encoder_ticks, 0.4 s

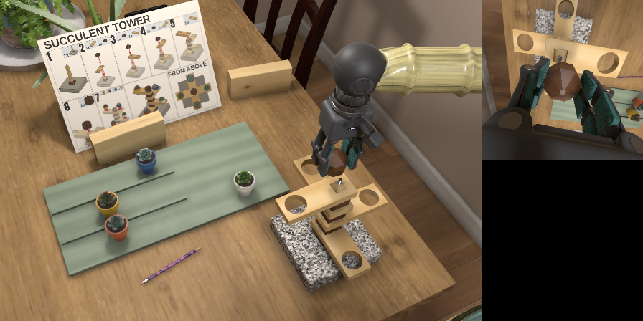R joints 119 53 76 120 108 89 -108, 616 -199 300, 2 1 -100, 13 99 1, 49. Torso joints 582. Camera 94 272 1123, 56 -29 -78, -43 -90 2
3397,2655,2908,3411,3279,3057,818,49,582

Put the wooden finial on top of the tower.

3393,2679,2897,3449,3265,3045,831,39,582
